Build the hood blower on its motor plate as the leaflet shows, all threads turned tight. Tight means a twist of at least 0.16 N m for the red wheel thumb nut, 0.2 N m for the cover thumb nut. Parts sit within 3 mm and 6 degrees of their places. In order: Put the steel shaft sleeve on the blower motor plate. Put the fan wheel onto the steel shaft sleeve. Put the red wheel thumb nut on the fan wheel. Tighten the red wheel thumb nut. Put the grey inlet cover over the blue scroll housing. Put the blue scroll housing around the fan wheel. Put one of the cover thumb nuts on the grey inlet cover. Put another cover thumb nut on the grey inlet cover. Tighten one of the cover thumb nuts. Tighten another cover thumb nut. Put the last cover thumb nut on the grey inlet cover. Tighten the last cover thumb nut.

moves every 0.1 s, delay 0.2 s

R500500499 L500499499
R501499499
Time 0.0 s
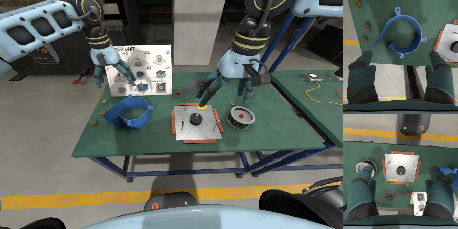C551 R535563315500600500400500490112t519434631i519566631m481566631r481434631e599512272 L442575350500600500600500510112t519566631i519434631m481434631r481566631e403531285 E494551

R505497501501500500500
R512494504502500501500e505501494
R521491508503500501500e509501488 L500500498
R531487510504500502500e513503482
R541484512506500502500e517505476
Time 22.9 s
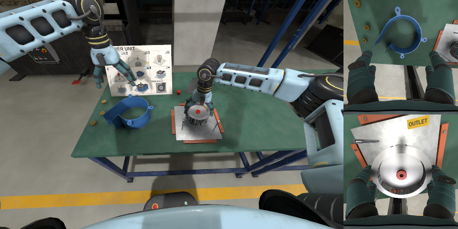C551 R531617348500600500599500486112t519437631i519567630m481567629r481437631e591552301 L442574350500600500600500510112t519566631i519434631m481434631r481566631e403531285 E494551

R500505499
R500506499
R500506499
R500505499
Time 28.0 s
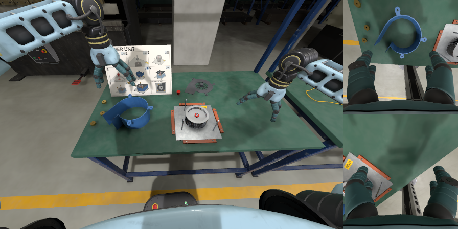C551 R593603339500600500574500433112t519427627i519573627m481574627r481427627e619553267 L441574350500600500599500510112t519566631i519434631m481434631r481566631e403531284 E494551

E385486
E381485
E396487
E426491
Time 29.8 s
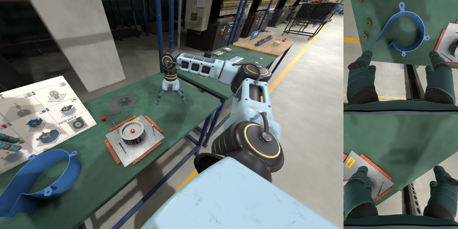C546 R496605376500600500600500501112t519427627i519573627m481574627r481427627e565555340 L377576281500600500566500575112t519566631i519434631m481434631r481566631e393533207 E451546

B485478546
B483475552
B481472557
B480470562
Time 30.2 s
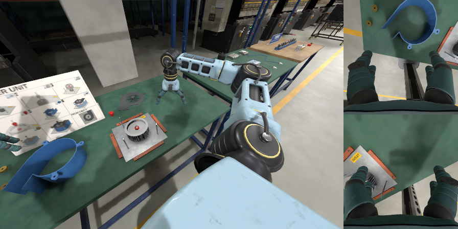C546 R496605376500600500600500501112t519427627i519573627m481574627r481427627e565555338 L377576281500600500566500575112t519566631i519434631m481434631r481566631e391533209 E451546

B479468566
B478466570
B477464574
B476463577
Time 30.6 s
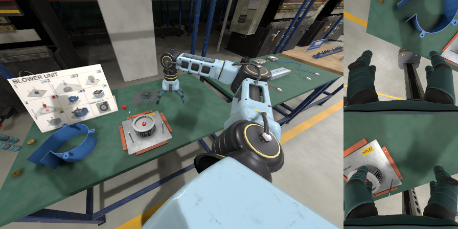C546 R496605376500600500600500501112t519427627i519573627m481574627r481427627e565555338 L377576281500600500566500575112t519566631i519434631m481434631r481566631e390533210 E451546

B475462579
B475461581
B474460582
B474460582
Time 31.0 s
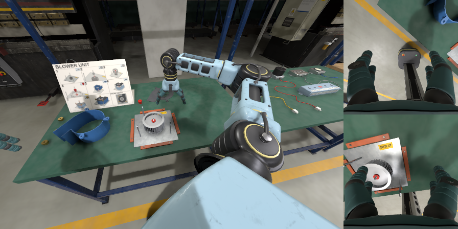C546 R496605376500600500600500501112t519427627i519573627m481574627r481427627e565555338 L377576281500600500566500575112t519566631i519434631m481434631r481566631e390533210 E451546

B474460582
B475460582
B475460581
B475461580
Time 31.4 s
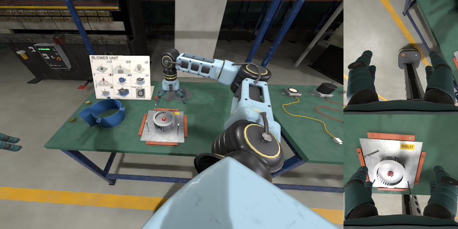C546 R496605376500600500600500501112t519427627i519573627m481574627r481427627e564555340 L376576281500600500566500575112t519566631i519434631m481434631r481566631e393533207 E451546

B476463577
B477464574
B478466570
B479468567
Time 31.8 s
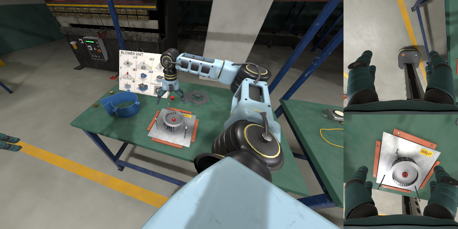C546 R496605376500600500600500501112t519427627i519573627m481574627r481427627e565555338 L376576281500600500566500575112t519566631i519434631m481434631r481566631e390533210 E451546

B480470562
B481473557
B483475552
B485478546
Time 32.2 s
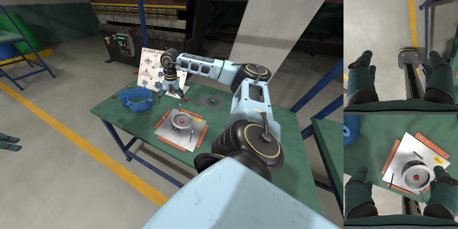C546 R496605376500600500600500501112t519427627i519573627m481574627r481427627e564555340 L376576281500600500566500575112t519566631i519434631m481434631r481566631e392533207 E451546

B487481540
B489484534
B491487528
B493490521
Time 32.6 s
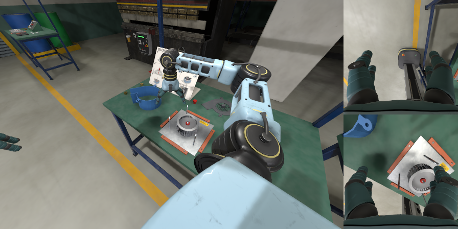C546 R496605376500600500600500501112t519427627i519573627m481574627r481427627e564555340 L376576281500600500566500575112t519566631i519434631m481434631r481566631e392533207 E451546

B495494514
B497497507
hold
hold
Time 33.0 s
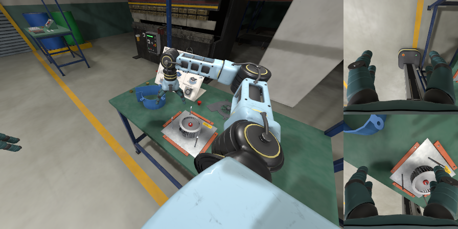C546 R496605376500600500600500501112t519427627i519573627m481574627r481427627e564555340 L376576281500600500566500575112t519566631i519434631m481434631r481566631e392533207 E451546

hold
hold
hold
hold
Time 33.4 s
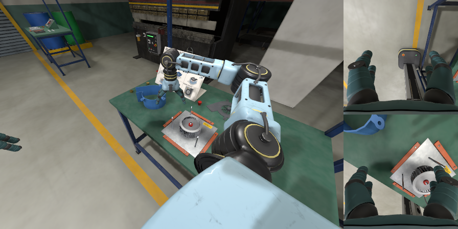C546 R496605376500600500600500501112t519427627i519573627m481574627r481427627e564555340 L377576281500600500566500575112t519566631i519434631m481434631r481566631e393533207 E451546

hold
R502499500t500502502m500499501r500501501
R512501506500503500500t500513504i500489504m500488505r500512504
R526503514500507500500t500514503
R543506525500512500500t500514502m500488503r500511503
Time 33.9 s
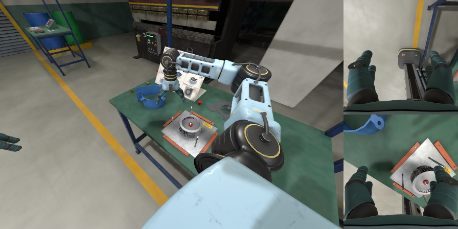C546 R497605376500600500600500501112t519428628i519573627m481574627r481427627e565555340 L377576281500600500566500575112t519566631i519434631m481434631r481566631e393533207 E451546

R557508534500515500500t500513500i500488501m500489501r500512501
R567510540500518500500t500513500i500486501m500487500r500514501
R571512542501519500500t500512500i500487500m500488500r500513500
R571516542501519499500t500512500i500487500m500488500r500512500
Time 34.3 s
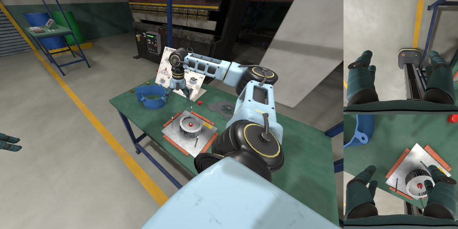C546 R510607385500600499599500488098t519446631i519560631m481559631r481441631e571557336 L377576281500600500566500575112t519566631i519434631m481434631r481566631e393533207 E451546

R569522541501519499500t500512500i500488500m500488500r500512500
R562534537501519499500t500512500i500487500m500488500r500512500
R553545531501518499500t500512500i500488500m500488500r500512500
R538547521501515499500t500505500i500488500m500488500r500512500
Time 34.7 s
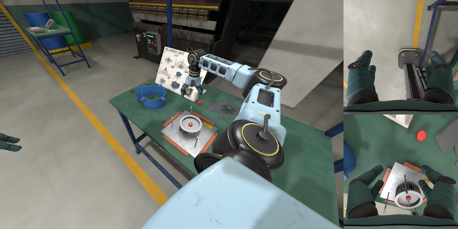C546 R530612397499600499595501469072t519459631i519547631m481547631r481454631e574558334 L376576281500600500566500575112t519566631i519434631m481434631r481566631e392533207 E451546

R523541512502512499500t500505500i500489500m500488500r500511500
R511527505i500496500m500496500r500504500
Rt500509498i500490498m500490498r500510498
Rt500502500i500496500m500496500r500504500
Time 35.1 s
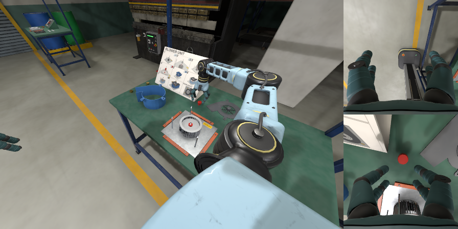C546 R544626405499600499588500453049t519468631i519533631m481534631r481467631e572559335 L376576281500600500566500575112t519566631i519434631m481434631r481566631e392533206 E451546

R500501498500501500500t500507499i500487498m500487498r500513498
Rt500497501i500501501m500501501r500498501
hold
Rr500494501
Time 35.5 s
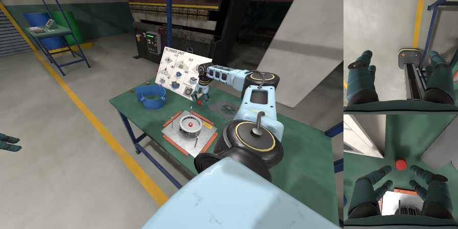C546 R545630406500600500587500450036t519474630i519526630m481526630r481474631e572560335 L376576281500600500566500575112t519566631i519434631m481434631r481566631e393533207 E451546

hold
hold
R499498499
hold
hold
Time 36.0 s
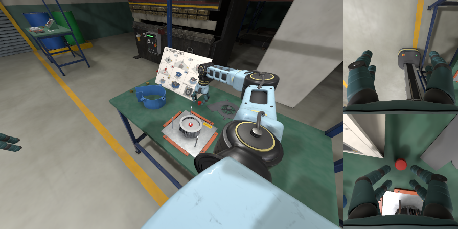C546 R545630406500600500586500450041t519471631i519528631m481528631r481472631e571560335 L376576281500600500566500575112t519566631i519434631m481434631r481566631e393533207 E451546

hold
hold
R501504498
R501508498
R501511498
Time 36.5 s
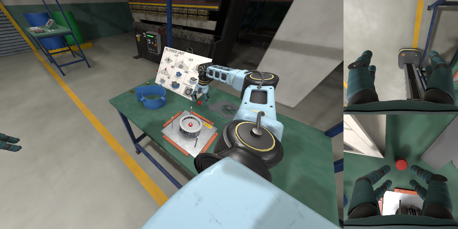C546 R545630406500600500586500450041t519471631i519528631m481528631r481472631e571560336 L376576281500600500566500575112t519566631i519434631m481434631r481566631e393533207 E451546

R501511498t500506500i500494500m500494500r500506500
R501509498t500512500i500488500m500488500r500512500
R501507498t500512500i500488500m500488500r500512500
R500504499r500509500
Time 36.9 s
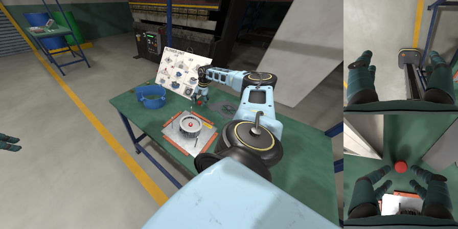C546 R545634406500600500586500450032t519476631i519524631m481524631r481476631e571560336 L376576281500600500566500575112t519566631i519434631m481434631r481566631e393533207 E451546

Rt500503499i500493498m500494498r500506498
R500501499t500508496i500484493m500488494r500512494
Rt500513494i500476489m500481491r500518491
Rm500484492
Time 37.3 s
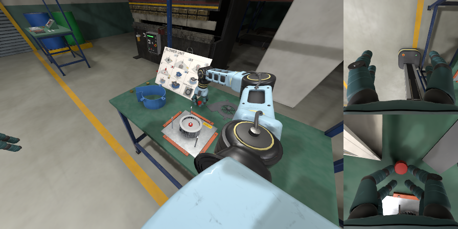C546 R545635406500600500586500450023t519481631i519520631m481514630r481486630e570560336 L376576281500600500566500575112t519566631i519434631m481434631r481566631e393533207 E451546

Rt500515495i500477490m500488495r500511495
Rm500491496
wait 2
R500487498500489500500
R499474497500477500500
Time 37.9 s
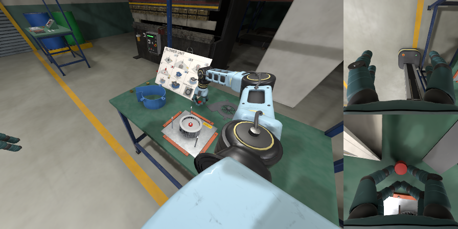C546 R545635406500600500586500450021t519482630i519519631m481506626r481494626e570560336 L376576281500600500566500575112t519566631i519434631m481434631r481566631e393533207 E451546

R498461494500462500500
R497454490500452500500
R496452485500445500500
R493454480500442500500
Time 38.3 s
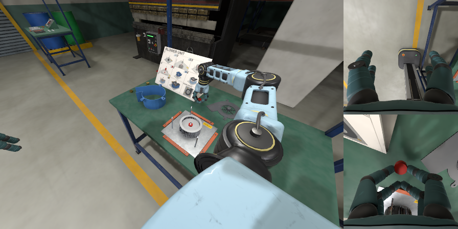C546 R544627405500600500597500475021t519482630i519519631m481506626r481494626e572559335 L376576281500600500566500575112t519566631i519434631m481434631r481566631e393533206 E451546

R491458474500440500500e515501488
R489462468500440500500e515503487 Le500503502
R487467463499439500500e514504486
R485472459499439500500e514504486
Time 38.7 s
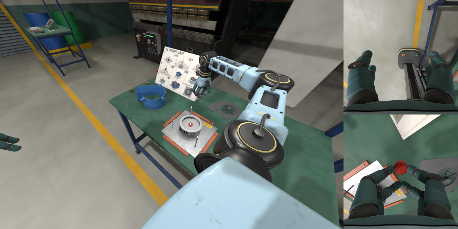C546 R542612399500600501592500539021t519482630i519519631m481506626r481494626e577558331 L376576281500600500566500575112t519566631i519434631m481434631r481566631e393532207 E451546

R484479456499439500500e514505485
R483483454499440500500
R483486452499440500500
R483488452498440500500
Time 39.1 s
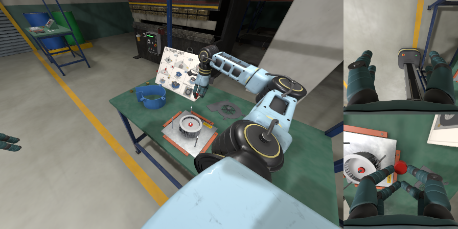C546 R537604385500600501540499592021t519482630i519519631m481506626r481494626e584560325 L376576281500600500566500575112t519566631i519434631m481434631r481566631e392533207 E451546

R483491451498439500500
R483494451499439500500e509505488
R482501452499440500500e508506489
R483509455499442500500e507506490
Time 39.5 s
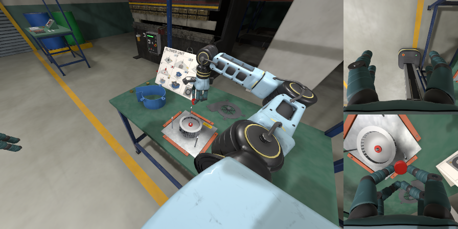C546 R532601372500600501482499598021t519482630i519519631m481506626r481494626e587561321 L376576281500600500566500575112t519566631i519434631m481434631r481566631e392533207 E451546

R488521466498452500500e505504492
R492531477498463500500
R496535488499478500500
R498533494
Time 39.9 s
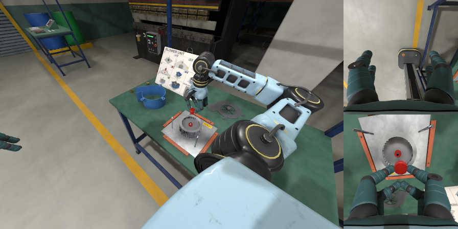C546 R527604359500600501429500570021t519482630i519519631m481506626r481494626e590563317 L376576281500600500566500575112t519566631i519434631m481434631r481566631e392533207 E451546

R500523497
hold
hold
R500501498
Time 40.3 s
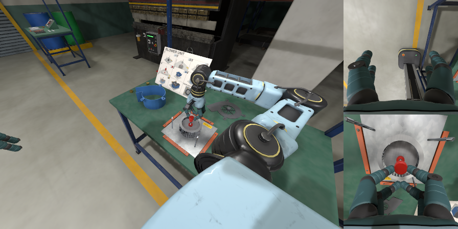C546 R526615357500600500420500560021t519482630i519519631m481506626r481494626e591563316 L376576281500600500566500575112t519566631i519434631m481434631r481566631e392533207 E451546

hold
hold
R500502499500499500500
R501504499
R501505499
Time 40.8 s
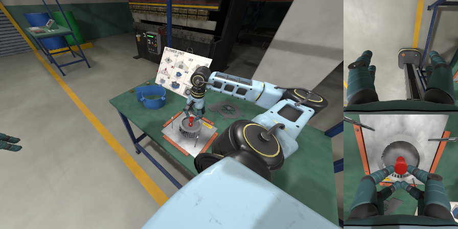C546 R526615357500600500420500560021t519482630i519519631m481506626r481494626e591563316 L376576281500600500566500575112t519566631i519434631m481434631r481566631e392533207 E451546

R501505499500500501500
R500505499
R500506499
R500506499
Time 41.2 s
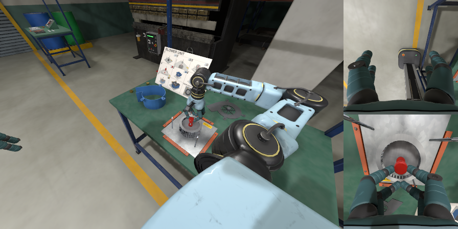C546 R526617357500600500419500559021t519482630i519519631m481506626r481494626e591563315 L376576281500600500566500575112t519566631i519434631m481434631r481566631e392533207 E451546

R500506499
R500506499
R500505499
R500503499
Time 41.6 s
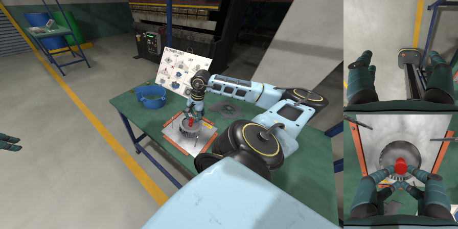C546 R526619357499600500419500559021t519482630i519519631m481506626r481494626e591562315 L376576281500600500566500575112t519566631i519434631m481434631r481566631e392533207 E451546

R500502499
hold
hold
Rt500511496i500482493m500494497r500507497
R500501499t500504499i500494498m500498499r500502499
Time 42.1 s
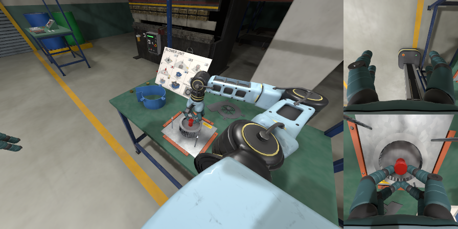C546 R526620357499600500419500559022t519481630i519519631m481506626r481494626e591562316 L376576281500600500566500575112t519566631i519434631m481434631r481566631e392533207 E451546

Rt500499500i500501500m500501500r500499500
Rt500497500i500503500m500503500r500497500
Rt500495500i500505500m500505500r500495500
Rt500493500i500507500m500513502r500488502
Ri500504500m500514503r500486503
Rt500498501m500513504r500487504
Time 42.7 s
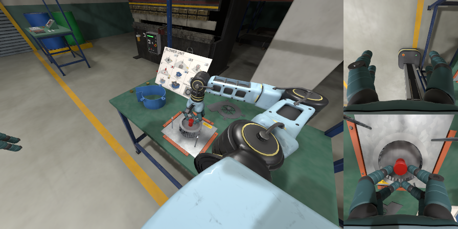C546 R526621357499600500419500559031t519476631i519523631m481511627r481489627e591562315 L376576281500600500566500575112t519566631i519434631m481434631r481566631e392533207 E451546

Rm500509503
R499499498r500495502
R498499496t500501500r500497501
R496499493m500502500
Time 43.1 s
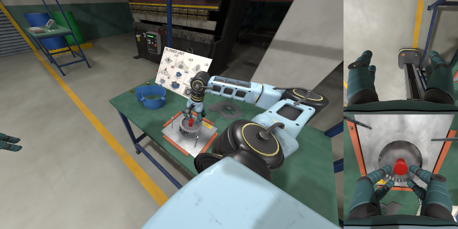C546 R526621357499600500419500559036t519474631i519526631m481524631r481477631e591562315 L376576281500600500566500575112t519566631i519434631m481434631r481566631e392533207 E451546

R494499490t500506499i500495500m500495500r500505500
R493499489t500506500i500490500m500495500r500505500
R493499489i500496500
Rt500505500i500496500m500495500r500505500
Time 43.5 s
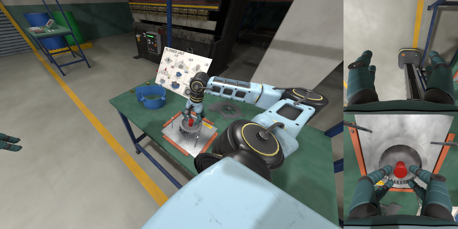C546 R525620355499600500419500559028t519478631i519522631m481522631r481478631e591562316 L376576281500600500566500575112t519566631i519434631m481434631r481566631e392533207 E451546

Rt500505500i500496500m500495500r500505500
Rt500505500r500505500
Rt500505500i500496500m500495500r500505500
Rt500505500i500496500m500495500r500505500
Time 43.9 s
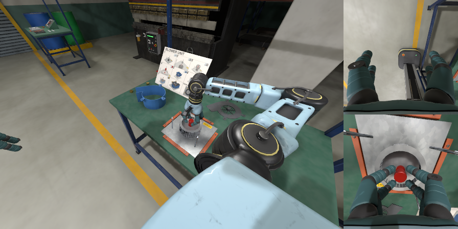C546 R523620353499600500419500559017t519484631i519517631m481517631r481483631e591562316 L376576281500600500566500575112t519566631i519434631m481434631r481566631e392533207 E451546

Rt500505500i500496500m500495500r500505500
Rt500505500i500496500m500495500r500505500
Rt500505500i500496500m500495500r500505500
Rt500506500i500496500m500495500r500505500
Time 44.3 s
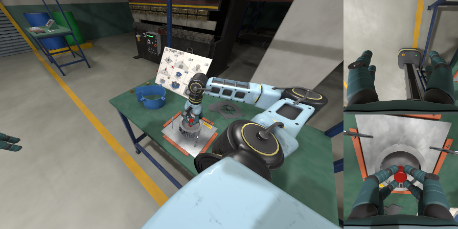C546 R523620353499600500419500559009t519489631i519513631m481512631r481488631e591562316 L376576281500600500566500575112t519566631i519434631m481434631r481566631e392533207 E451546

Ri500496500m500495500r500505500
Rt500505499i500495500m500495500r500501500
Rt500507496i500492496m500491496r500509496
Rt500519489i500474485m500474484r500527484
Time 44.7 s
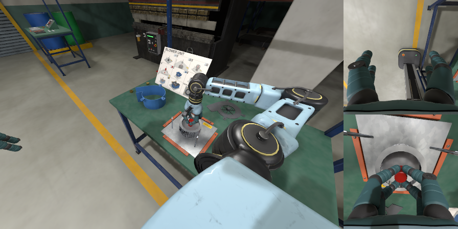C546 R523620353499600500419500559001t519493632i519510631m481508632r481492632e591562316 L376576281500600500566500575112t519566631i519434631m481434631r481566631e392533207 E451546

Rt500529480i500462469m500461468r500540468
Rt499530477i500460464m500459462r500541462
R500499498500504500500t499528479m500460463e499503501
R500499498500525500500t499523484i500465472m500465471r500536471e499504501
R500498498500549500500t500519489i500470479m500470478r500531478
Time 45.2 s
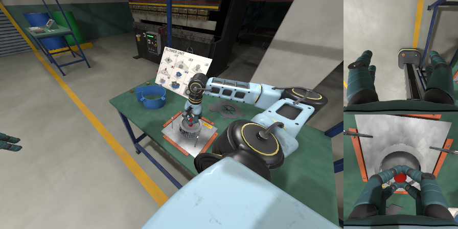C546 R523621353499600500419500559000t519498629i519507630m481504630r481495630e591562316 L376576281500600500566500575112t519566631i519434631m481434631r481566631e392533207 E451546

R500499498500567500500t500519488
R500499498500575500500t499521487i500468476m500468475r500533475e500502500
R500499498500579500500t499524484i500464472m500465471r500536471
R500499498500580500500t499526481i500461467m500462466r500539466
